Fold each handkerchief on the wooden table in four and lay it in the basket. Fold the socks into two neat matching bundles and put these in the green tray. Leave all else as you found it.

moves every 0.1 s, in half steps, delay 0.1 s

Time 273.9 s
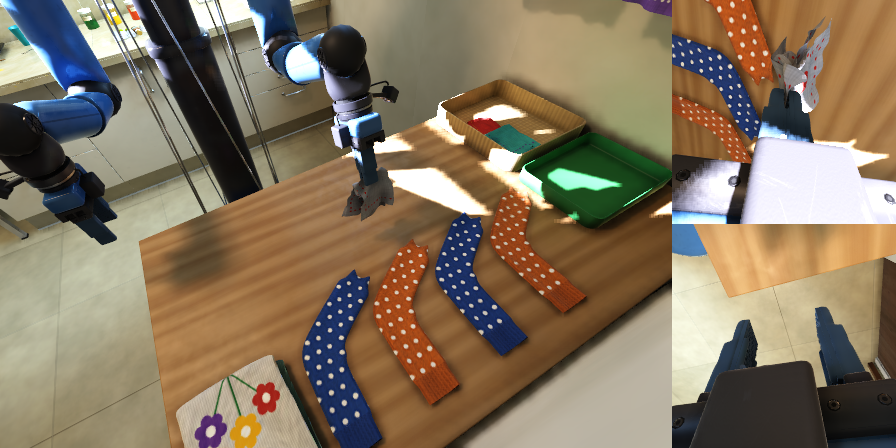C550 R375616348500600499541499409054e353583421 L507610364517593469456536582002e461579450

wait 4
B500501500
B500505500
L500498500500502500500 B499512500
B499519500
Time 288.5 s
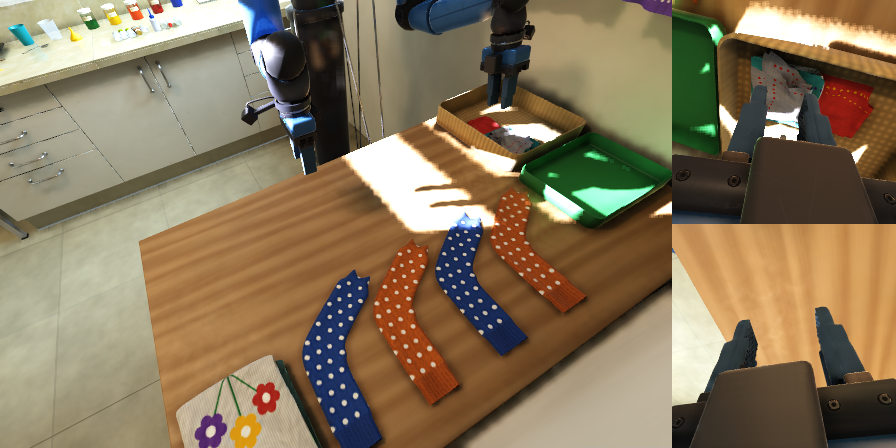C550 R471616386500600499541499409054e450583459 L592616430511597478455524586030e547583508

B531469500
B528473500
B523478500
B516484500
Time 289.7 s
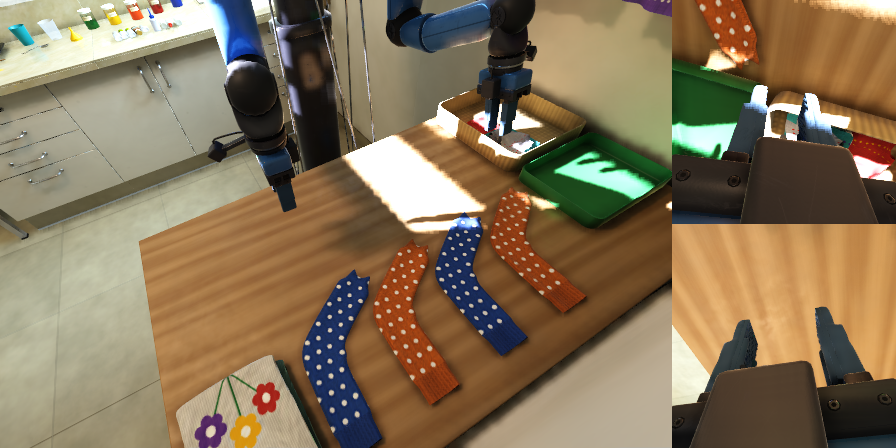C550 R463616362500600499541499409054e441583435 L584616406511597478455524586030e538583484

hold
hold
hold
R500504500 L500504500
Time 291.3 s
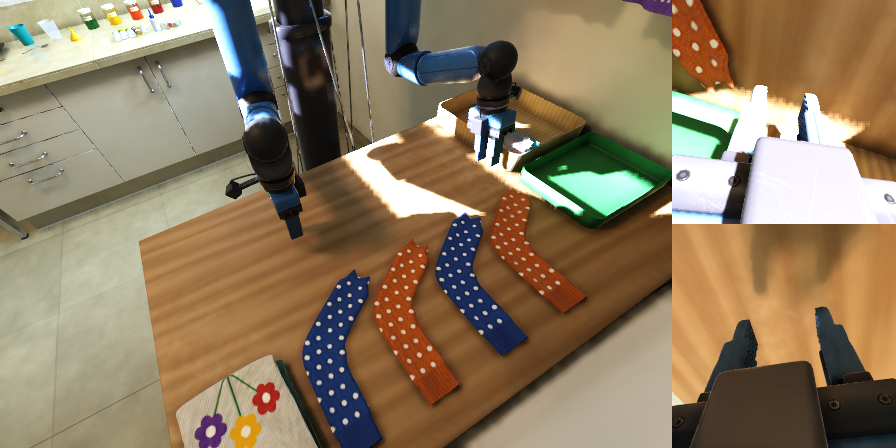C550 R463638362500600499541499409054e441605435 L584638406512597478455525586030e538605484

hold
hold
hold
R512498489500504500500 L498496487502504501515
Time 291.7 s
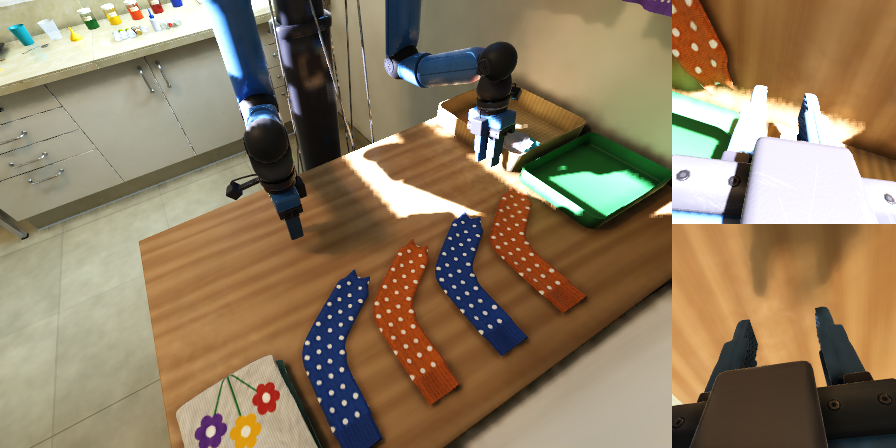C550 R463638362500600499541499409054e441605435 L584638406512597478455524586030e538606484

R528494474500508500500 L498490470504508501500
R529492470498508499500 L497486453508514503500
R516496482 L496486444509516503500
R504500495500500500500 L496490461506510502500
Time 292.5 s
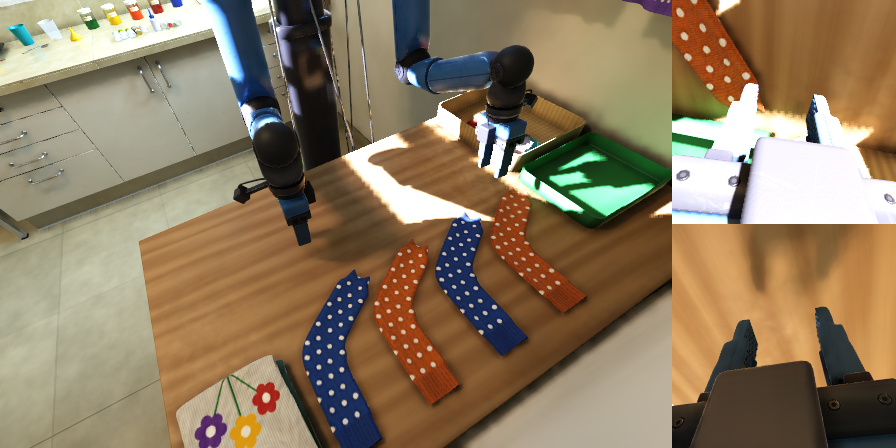C550 R468637357500600499537499407054e443605429 L583635395508598483464518591045e544604472

hold
hold
hold
hold
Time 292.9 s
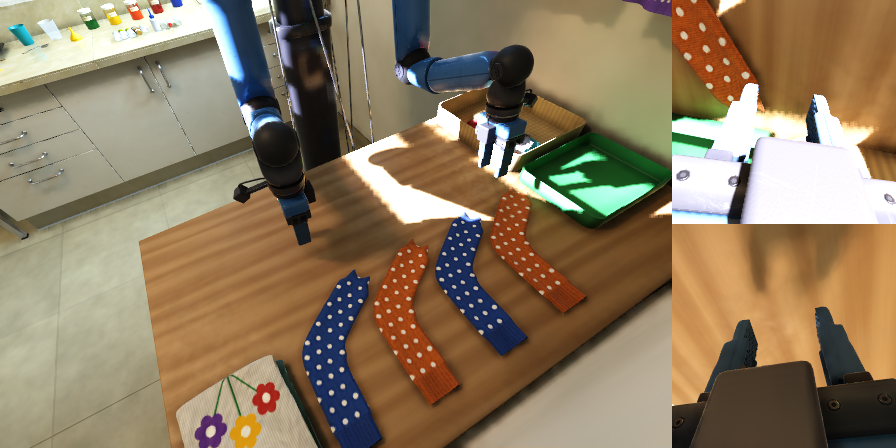C550 R468637357500600499537499407054e443605429 L583635395508598483464519591045e544604472

L500500500
hold
hold
R512500489500502500500 L499500489502504501505
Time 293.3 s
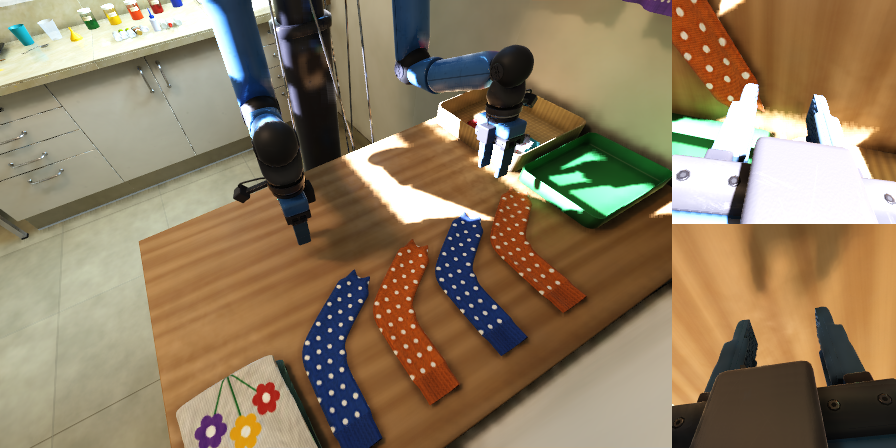C550 R468637357500600499537499407054e443605429 L583635395508598483464519591045e544604472

R525498477498506499500 L499498477502506501500
R542496463498510499500 L501498460503508503500
R554496453498512499500 L502498450505512504500
R561498445498514499500 L502500444508514503500
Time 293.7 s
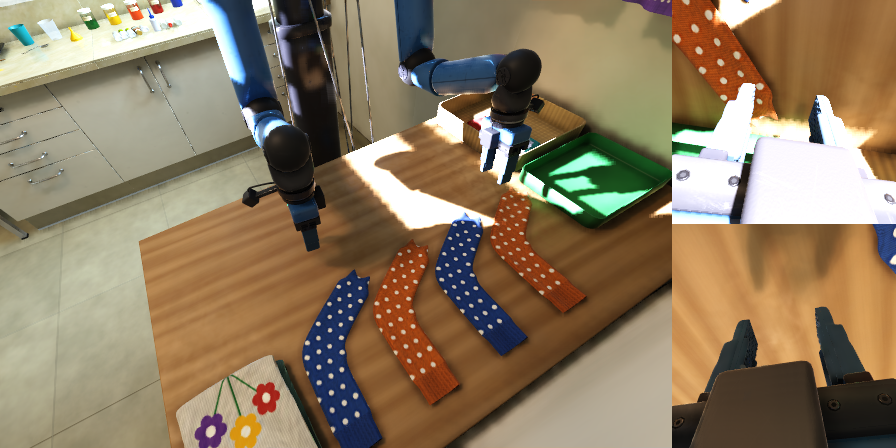C550 R475637351500600498532498405054e446604424 L583635389505599485469516594050e546603467

R564498441496514499500 L501500441506514502500
R564498441496514499500 L501498441506514502500
R562498441497514497500 L498498442506514502504
R562498443499514497500 L498500442506516502500
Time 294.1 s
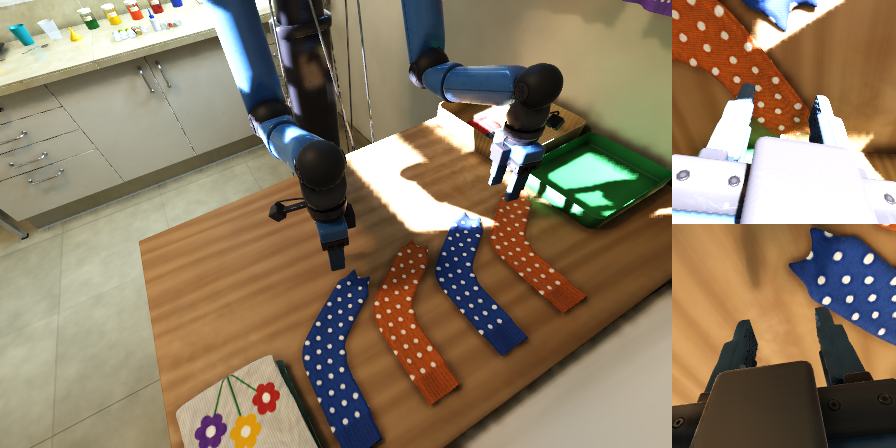C550 R489637338500600496522496402054e453600412 L583635375502599490479510597055e551598454

R563500443503516499500 L501502441506516500500
R563502443504518499500 L501504441506516500500
R562504443502518501500 L500506443506516500500
R558504446502516501500 L500508445506516500500
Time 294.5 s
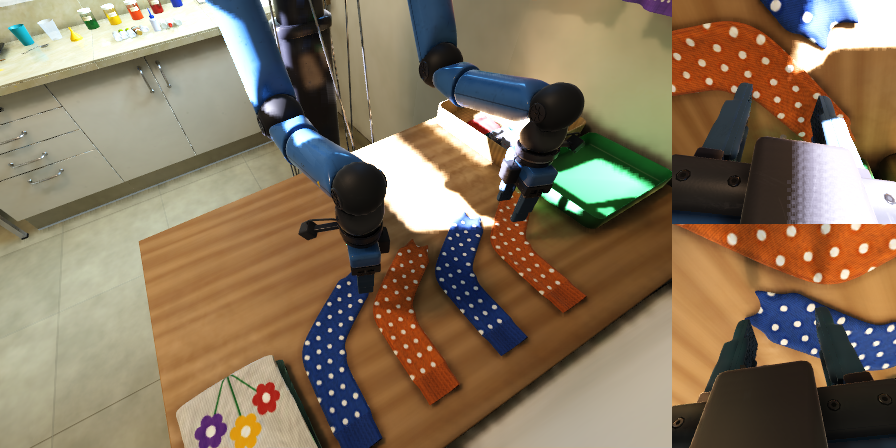C550 R503637326500600498509498400054e463591398 L583636362500600495491505599054e555591441

R555504449503516499500 L498510449506516502500
R543504460503512499500 L499508460504512501500
R530502474501508498500 L499504472503508499500
R515500488
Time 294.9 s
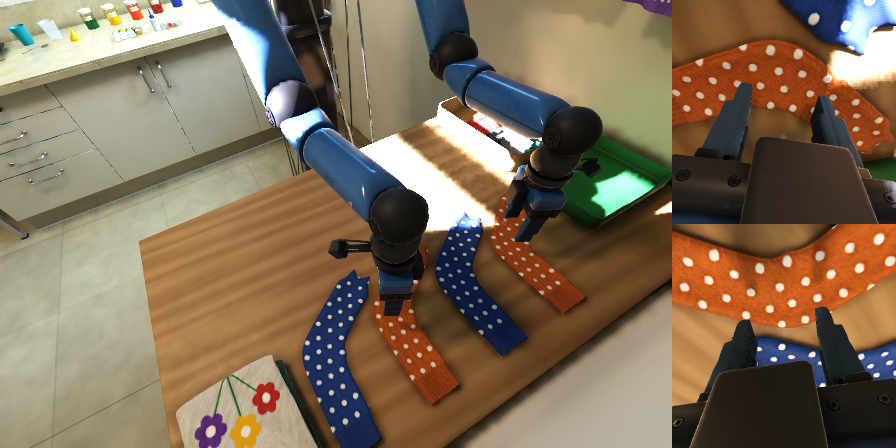C550 R514639316500600501499501400054e472578385 L583638352500600500501500600054e557582429

R503498497500502500500 L499498497500502500500
hold
hold
R502508501 L502506501
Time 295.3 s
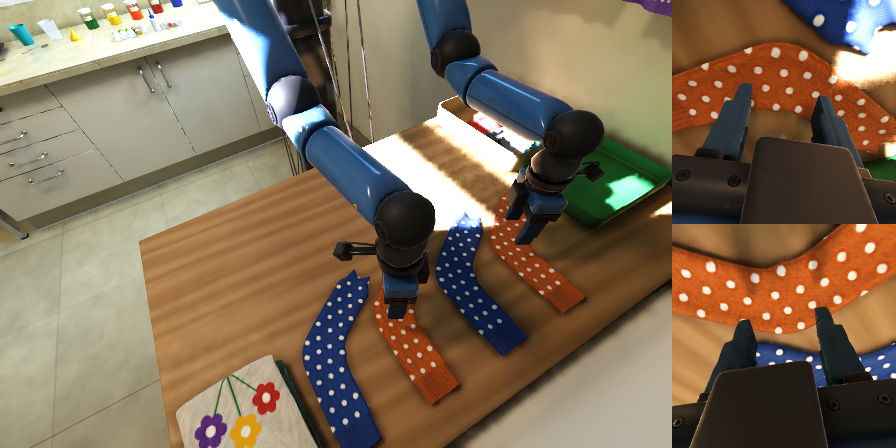C550 R515638315500600501497501400054e474576383 L583638351500600500503500600054e557580427

R504514499 L504514499
R506518500 L506520500
R506520502 L506522502
R504524501 L506522502
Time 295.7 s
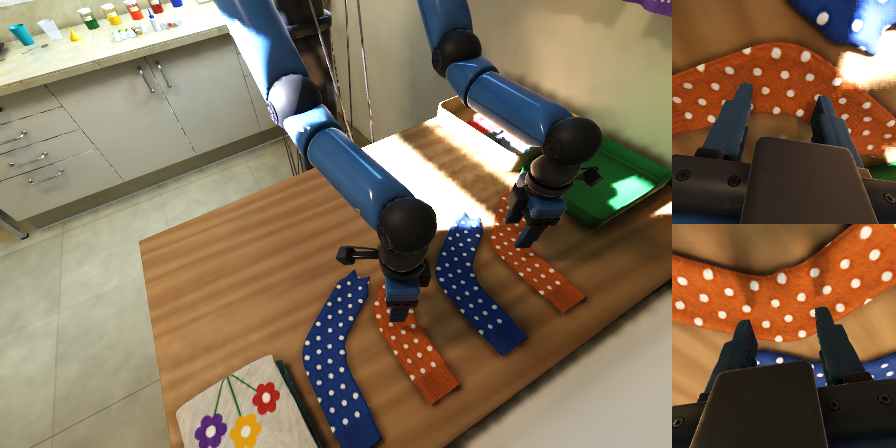C550 R516642315500600501497501400054e475575382 L584642351500600500503500600054e558579426

R502524501 L504524501
R501524503 L502524501
R499524502 L500524500
R500520500 L500520500
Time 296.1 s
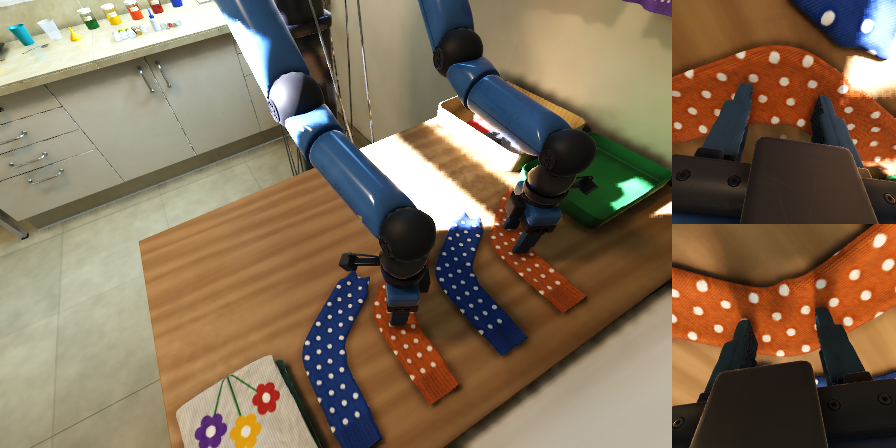C550 R516648315500600501497501400054e475574382 L585647351500600500503500600054e558579426

R500514500 L500514500
R500506500 L500506500
hold
hold
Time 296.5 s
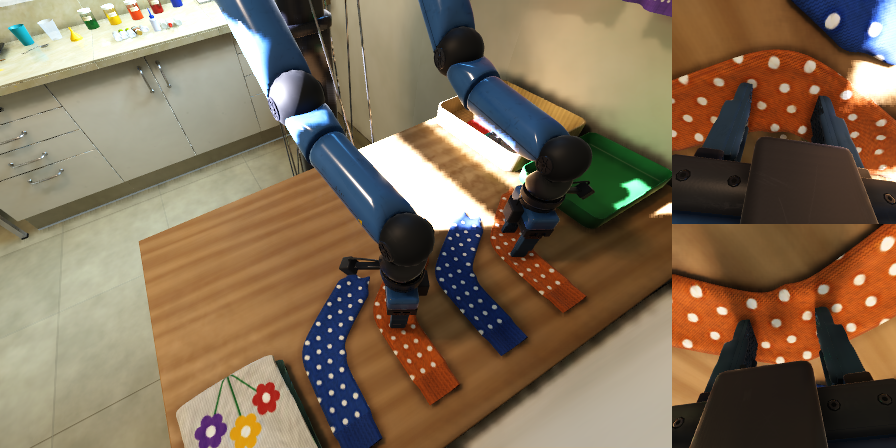C550 R516650315500600500497500400054e476573381 L585650351500600500503500600054e559578425

L500502500
hold
hold
R500504500500500500496 L500502500500500500495
hold
R500504500500500500496
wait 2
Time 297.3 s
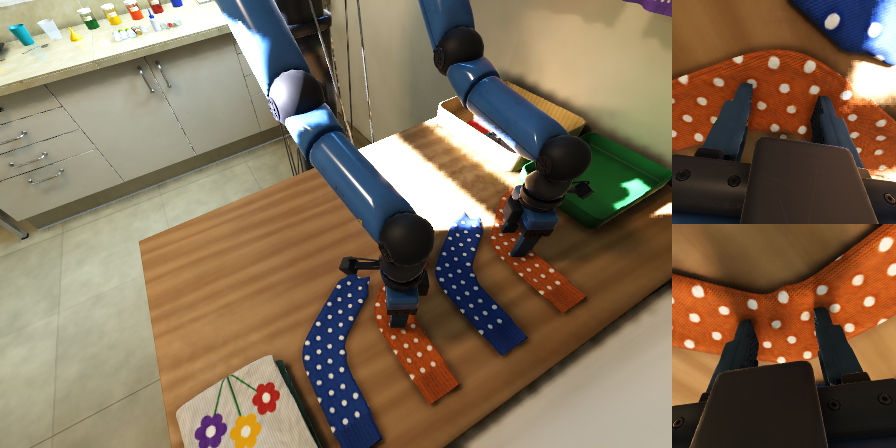C550 R516650315500600500497500400050e476572381 L585650351500600500503500600052e559578426

hold
R499504502500500500494 L500502500500500500495
hold
hold
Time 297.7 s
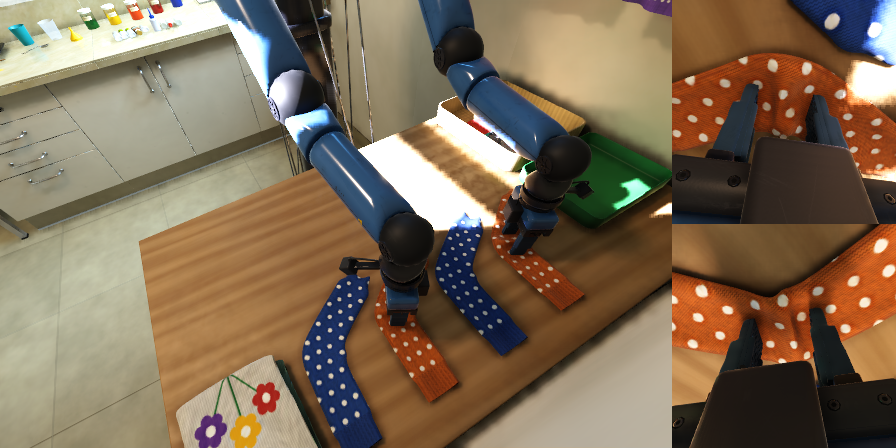C550 R516650315500600500497500400044e476573381 L585650351500600500503500600045e559578426

hold
R500504500502500501495 L500502500500500500495
hold
R500504500500500500500
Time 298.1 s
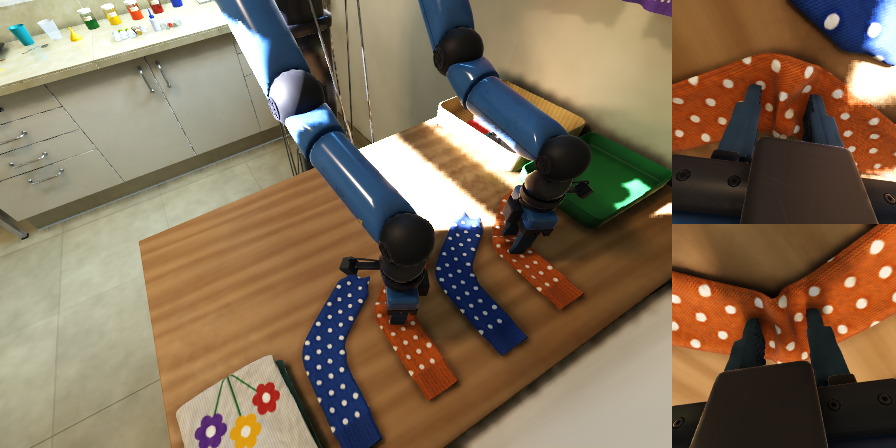C550 R516650315500600500497500400039e476572381 L585650351500600500503500600040e558578426

hold
R499504502500500500495 L500502500500500500494
hold
hold
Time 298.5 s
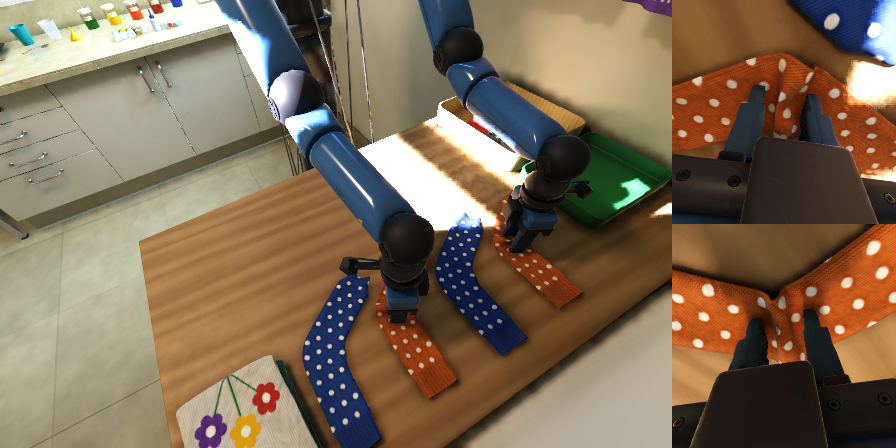C550 R516650315500600500497500400034e476573381 L585650351500600500503500600034e558578426

hold
R497504501500500500495 L500502500500500500496
hold
hold
R500504500
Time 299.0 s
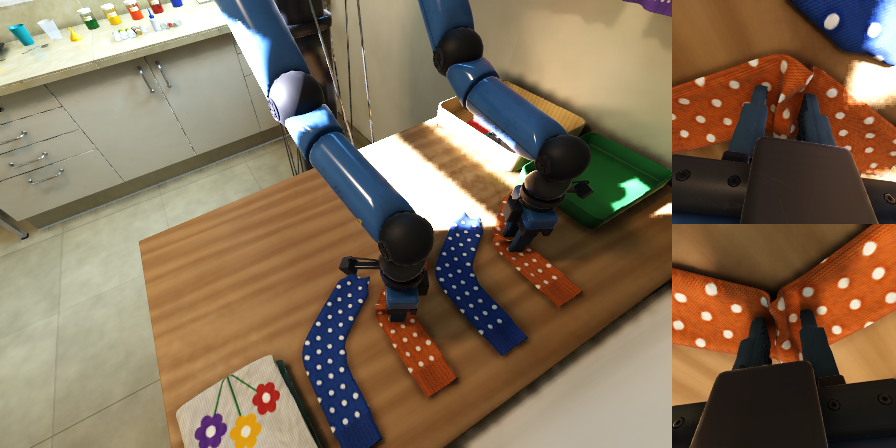C550 R516650315500600500497500400029e476573381 L585650351500600500503500600030e558579426

R500504500502500501495 L500502500500500500494
hold
hold
hold
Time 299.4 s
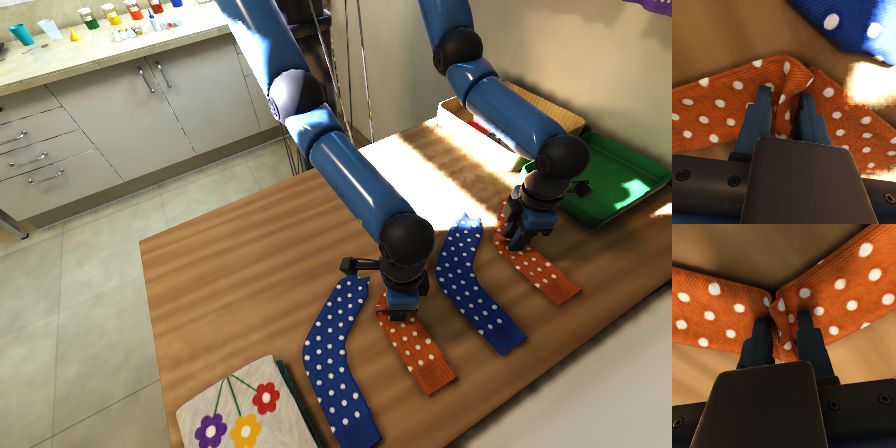C550 R516650315500600500497500400025e476572381 L585650351500600500503500600024e558579426

R499504502500500500496 L500502500500500500497
L500502500500500500497
hold
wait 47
R497504501500500500496 L500502500500500500495
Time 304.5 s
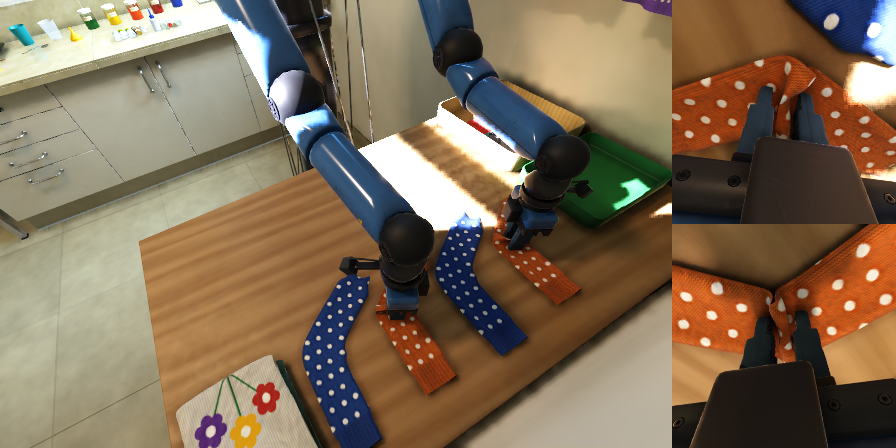C550 R517650315500600500497500400021e476573381 L585650351500600500503500600021e558579426

hold
hold
hold
R500504500
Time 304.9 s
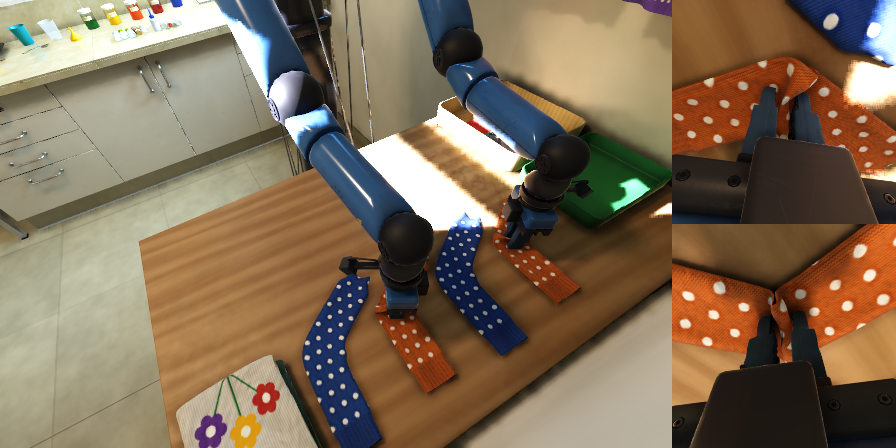C550 R516650315500600500497500400017e476573381 L585650352500600499503501600016e558579426

hold
R500502500500500500496 L501502498502500501496
R500500500 L501500498
R500500500502500501494 L500498500500500500494
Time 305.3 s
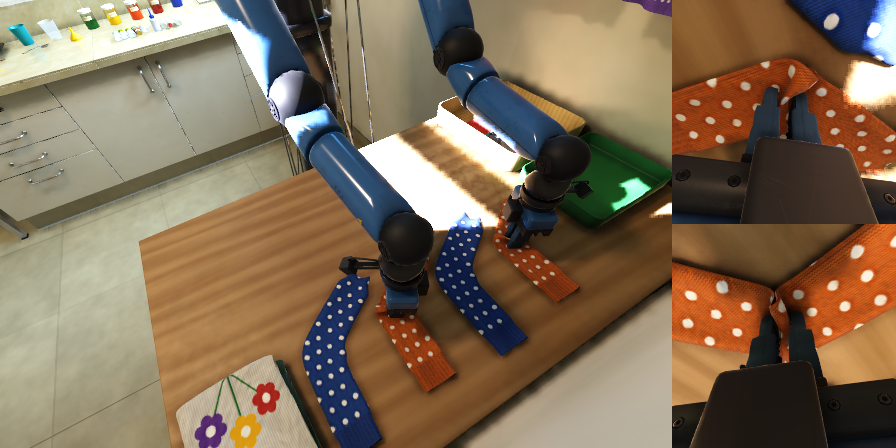C550 R516650315500600500497500400013e476573381 L585650351500600500503500600012e558578426

R500500500502500501494 L500498500498500499494
hold
hold
hold
hold
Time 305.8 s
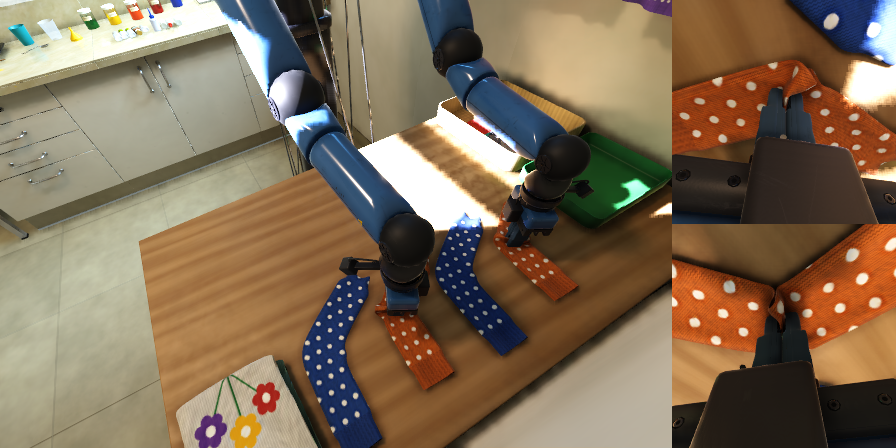C550 R516650315500600501497501400005e476572381 L585650351500600500503500600005e558579426

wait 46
R499490502 L500492500
R499478502 L500482500
R499464502498500499495 L499470502
R501452503 L499462502
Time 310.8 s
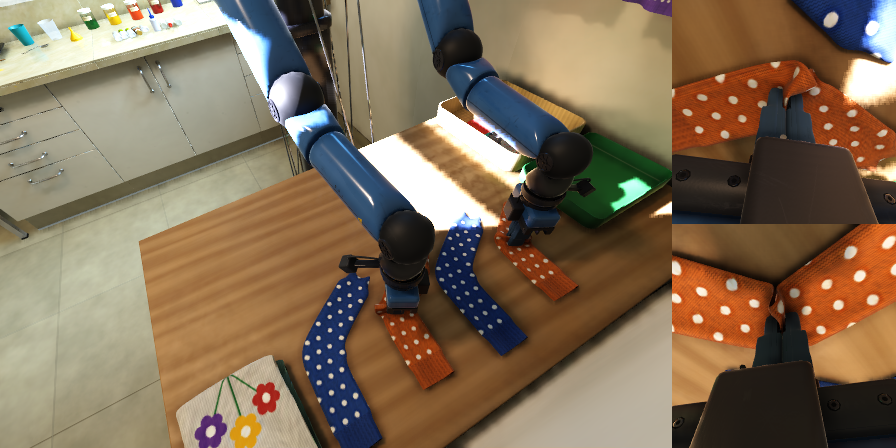C550 R516648315500600501497501400005e475574382 L585648351500600499503500600005e558579426

R503444505 L501456503
R504438506497500501500 L501452504
R505438510493500502500 L500450506497500501500
R508440515491500501500 L500450506495500503500
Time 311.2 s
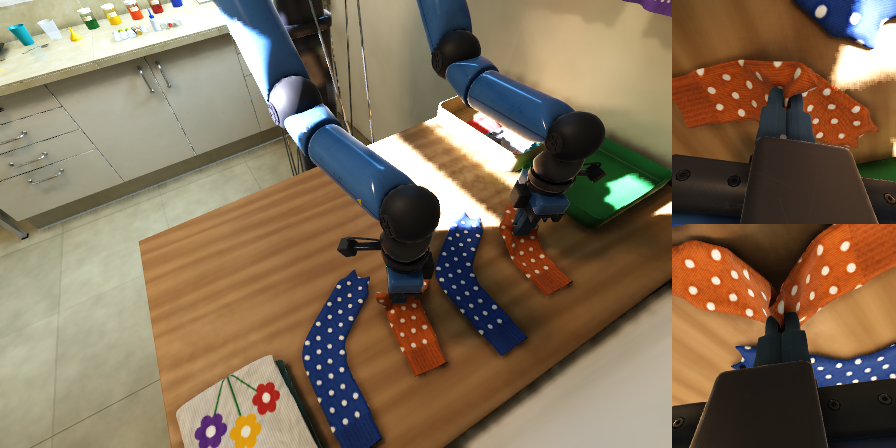C550 R517635316500600499497499400004e475577384 L585638352500600499503501600005e558580428

R508440520492500499500 L499452508494500500500
R509442522494500500500 L501450509494500500500
R513444525491500501500 L499452510494500500500
R518448529491500501500 L497452509494500500500
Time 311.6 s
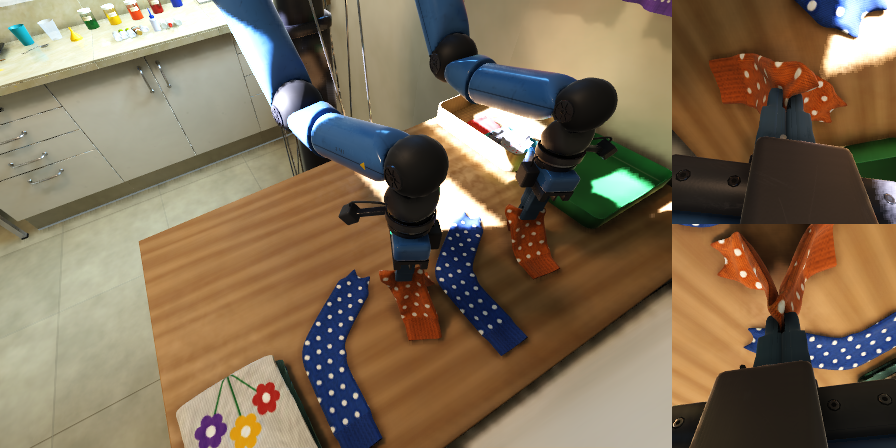C550 R519622320500600492497492400004e475580389 L585627353500600494503506600005e558583430

R521452532491500501500 L494452511493500502500
R526454536491500501500 L494450511491500501500
R528464541491500501500 L494450511489500501500
R528472543492500499500 L492452512489500501500
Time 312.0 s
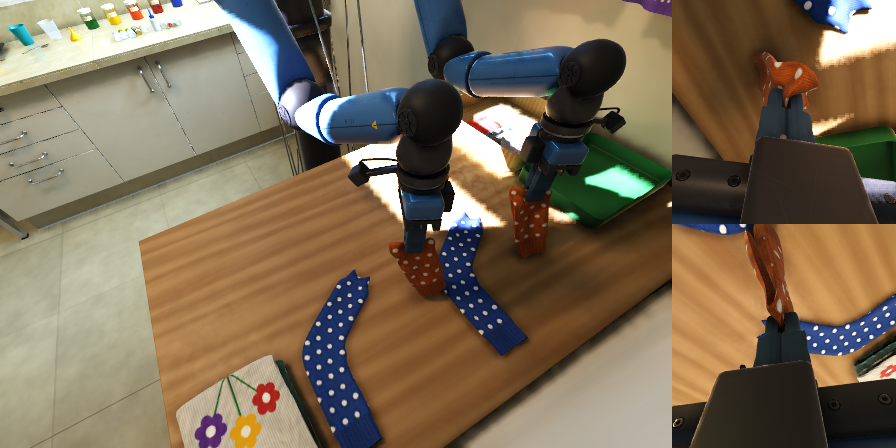C550 R523611327500599485497485401004e477583394 L584616356499599488503512599005e557585433

R528480541492500499500 L487460513491500501500
R525486538494500500500 L485468512491500501500
R519492532496500501500 L484478509492500499500
R516496522 L487486508494500500500
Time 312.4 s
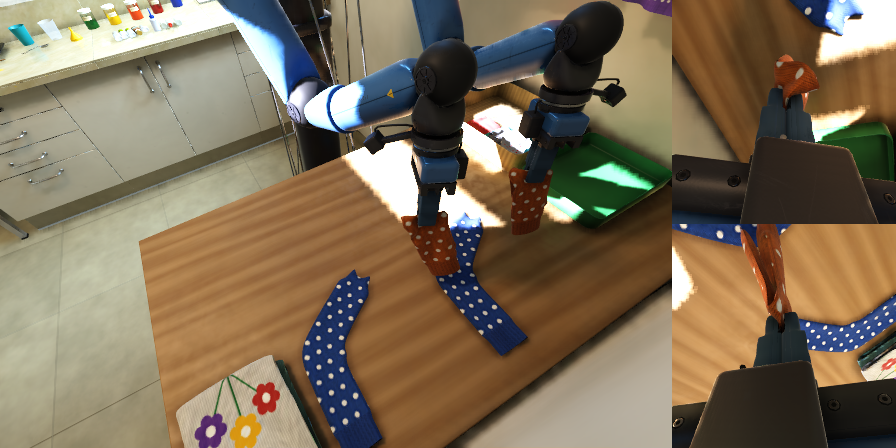C550 R529606336500598479497479402004e480585399 L581607358499598480503520598005e557587436

R509498511498500499500 L492494506
hold
hold
hold
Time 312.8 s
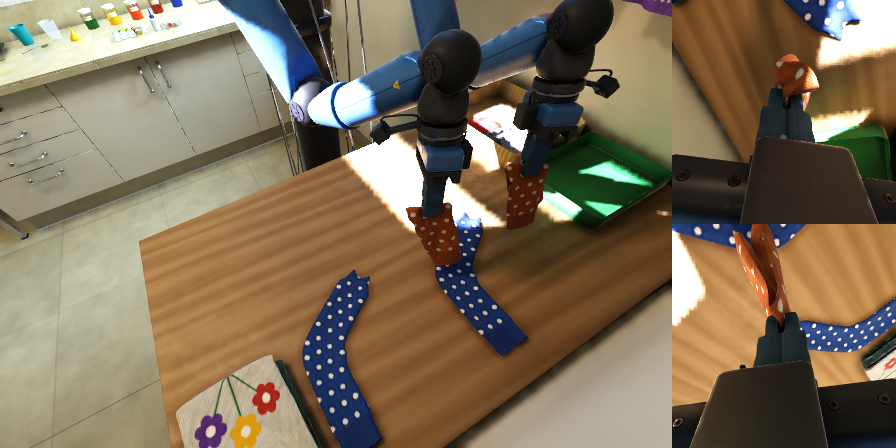C550 R531606339500598478497478403004e480585401 L580606359499597478503522597005e556588437

L500498500
L500498500
L500498500
hold
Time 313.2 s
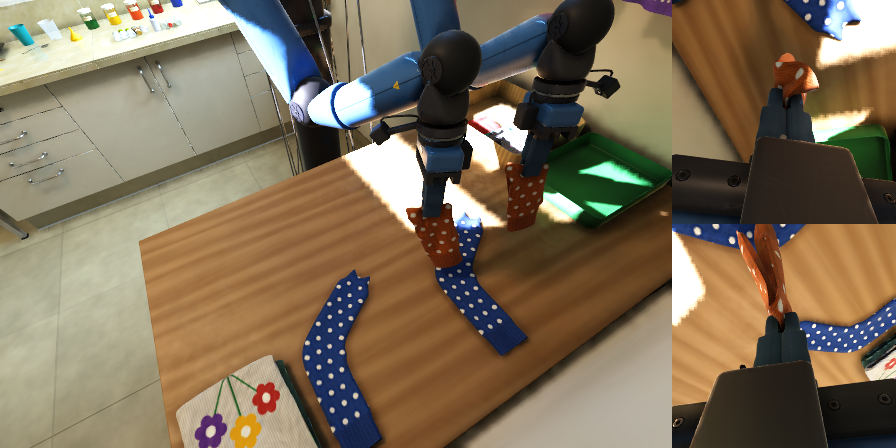C550 R531606339500598478497478402004e480585401 L580605359499597478503522597005e556588437

L500498500
hold
hold
hold
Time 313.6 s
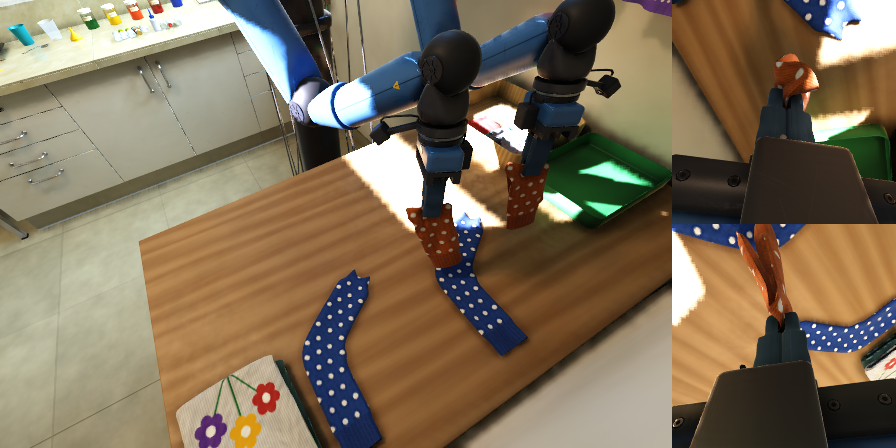C550 R531606339500598478497478402004e480585401 L580605359499597478503522597005e556588437

hold
hold
hold
hold
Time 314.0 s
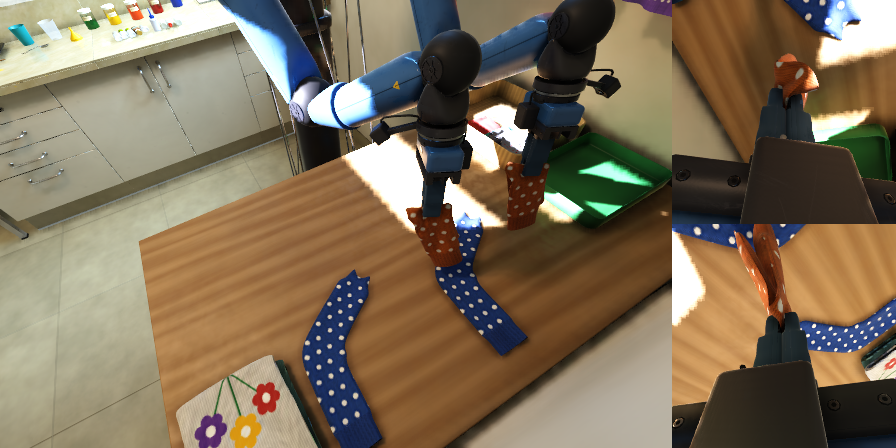C550 R531606339500598478497478403004e480585401 L580605359499597478503522597005e556588437

hold
hold
hold
hold
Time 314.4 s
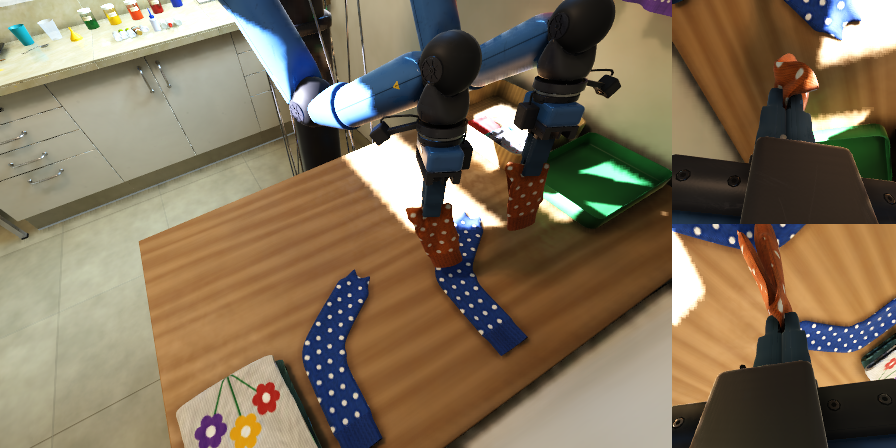C550 R531606339500598478497478402004e480585401 L580605359499597478503522597005e556588437

hold
hold
hold
hold
hold
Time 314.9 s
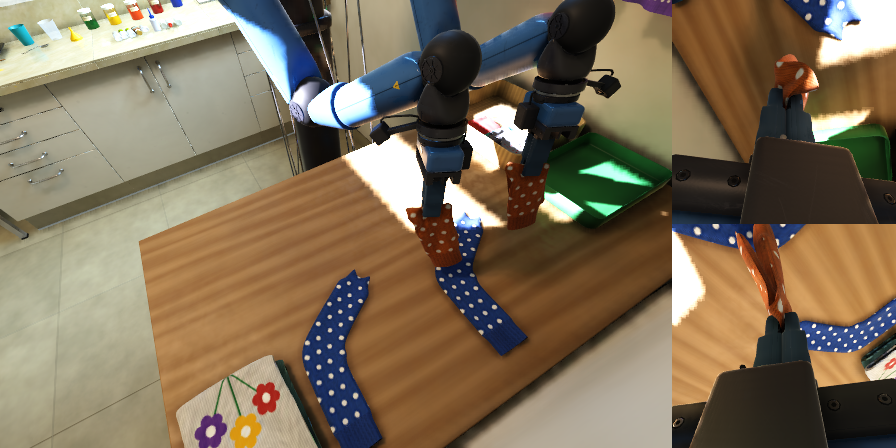C550 R531606339500598478497478402004e480585401 L580605359499597478503522597005e556588437

hold
hold
hold
hold
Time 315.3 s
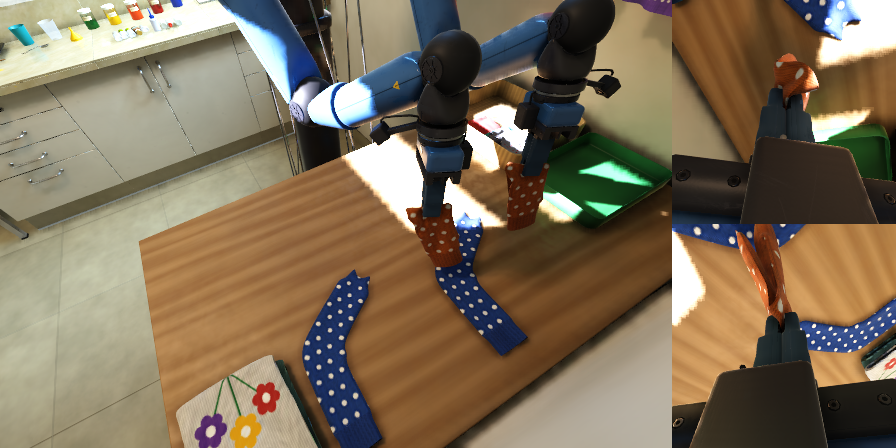C550 R531606339500598478497478402004e480585401 L580605359499597478503522597005e556588437

hold
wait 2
R499500497497502501500
R496500494497504501500
R494500494497506501500
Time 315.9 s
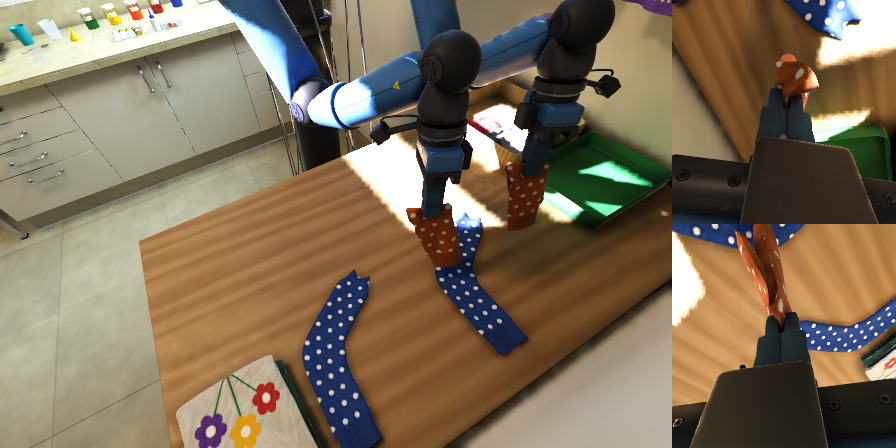C550 R531606339499597477497477403004e480585401 L580605359499597478503522597005e556588437

R492498491496506501500
R491498489494508500500
R487500487494510500500
R485502487494512500500
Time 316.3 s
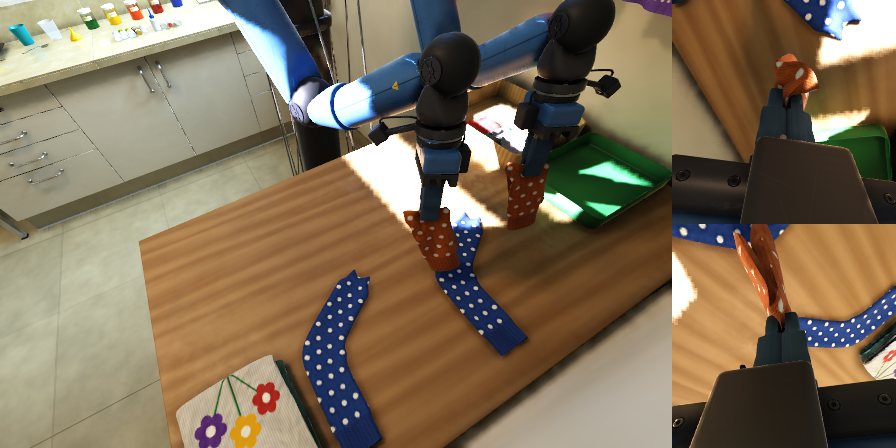C550 R530606337498597475492475404004e480586401 L580605359499597478503522597005e556588437

R485502487493512502500
R485502487493514502500
R483502488491516501500
R482504490491516501500
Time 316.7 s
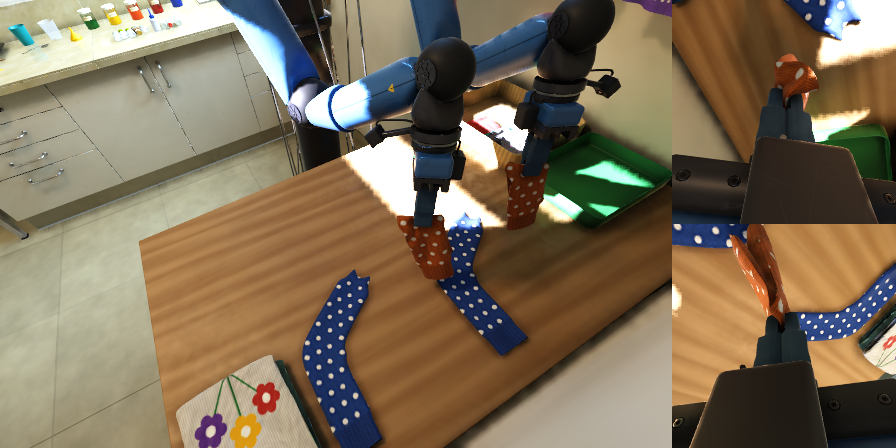C550 R527607334494595470483470406004e479586401 L580605359499597478503522597005e556588437

R484506492493516502500
R481512494495518503500
R480518496496518501500
R483522501496516501500
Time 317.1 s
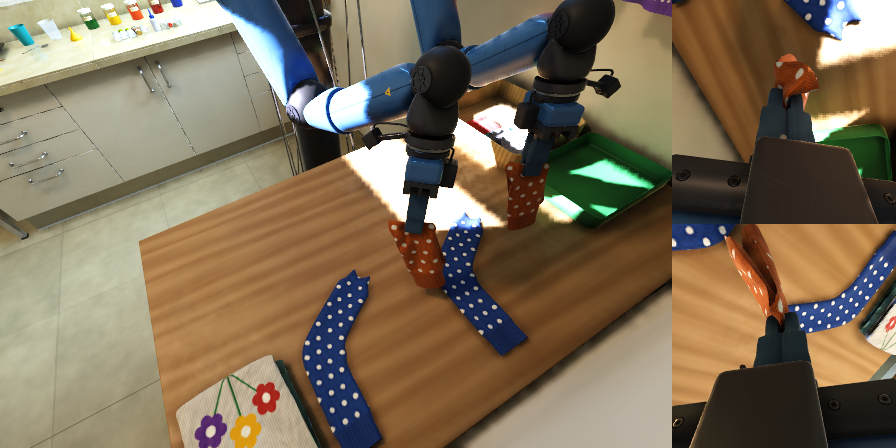C550 R523608331489594467472465411004e478587402 L580605359499597478503522597005e556588437

R486524504496516501500
R493526515497510501500
R498526525
R501528536497500501500
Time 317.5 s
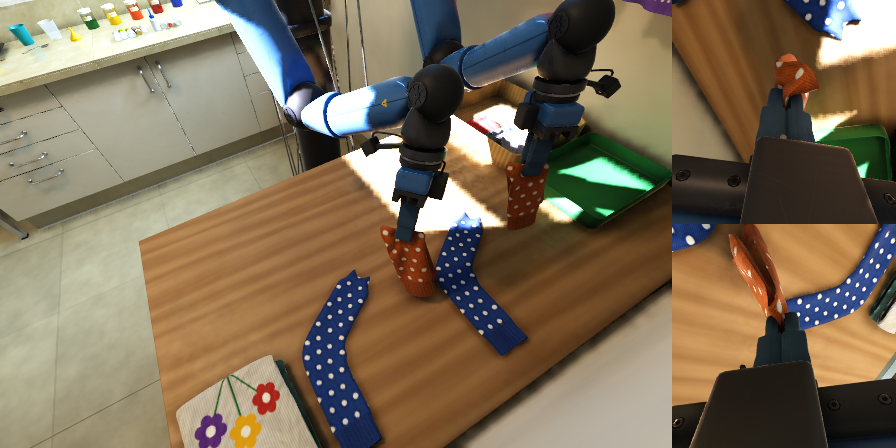C550 R520614333485593466463462415004e476590405 L580605359499597478503522597005e556588437

R502530543
R504530546
R502528543498502499500
R503528541497500501500
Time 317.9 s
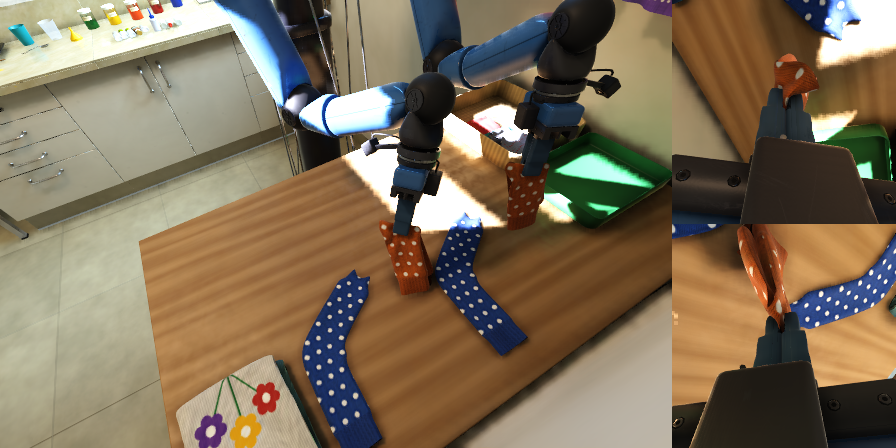C550 R520620341484592465463461416004e473594412 L580605359499597478503522597005e556588437

R502526539497500501500
R501526540497500501500
R501526540497500501500
R501524540496500501500
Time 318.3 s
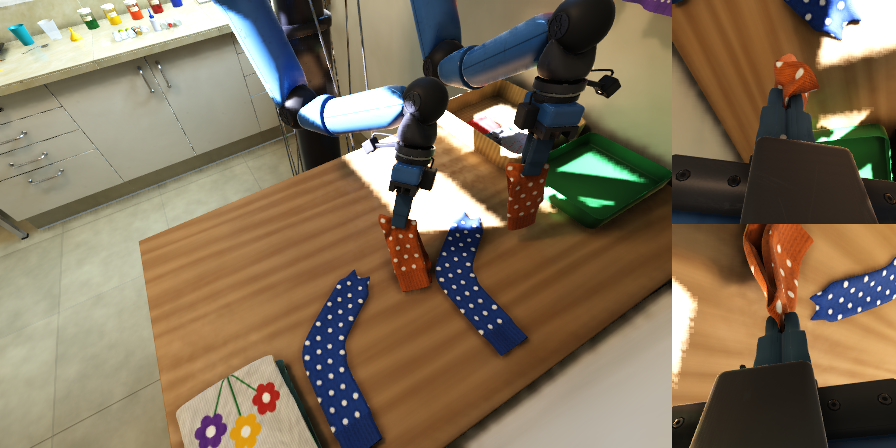C550 R521627350484591463463459416004e470597418 L580605359499597478503522597005e556588437

R503524541496500501500
R503524541497502503500
R501524540497502503500
R501524540496500501500
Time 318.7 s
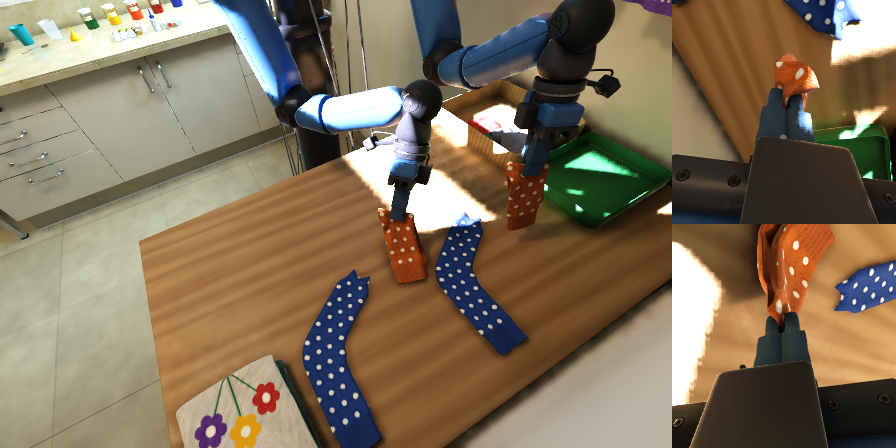C550 R521632359482590460464456418004e466600424 L580605359499597478503522597005e556588437

R501524540496500501500
R501522540495500503500
R501522542495500503500
R502524543
